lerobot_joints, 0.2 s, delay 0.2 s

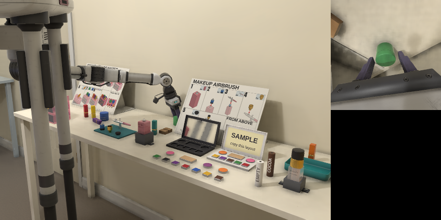R joints 37 79 88 49 102 66 -12, 578 -662 843, 6 -31 -95, 96 26 -2, 64. Torso joints 684. Base. Camera -1147 -452 1364, 96 -8 -27, -8 -100 1
{"j1.pos": 36.8, "j2.pos": 79.2, "j3.pos": 88.3, "j4.pos": 48.6, "j5.pos": 101.8, "j6.pos": 66.0, "j7.pos": -11.9, "grip.pos": 58, "t1.pos": 684.0, "forward.pos": 0.0, "left.pos": 0.0, "turn_left.pos": 0.0}

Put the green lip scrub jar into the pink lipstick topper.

{"j1.pos": 37.1, "j2.pos": 79.0, "j3.pos": 88.3, "j4.pos": 48.1, "j5.pos": 101.8, "j6.pos": 65.8, "j7.pos": -11.7, "grip.pos": 21, "t1.pos": 684.0, "forward.pos": 0.0, "left.pos": -0.1, "turn_left.pos": 0.0}
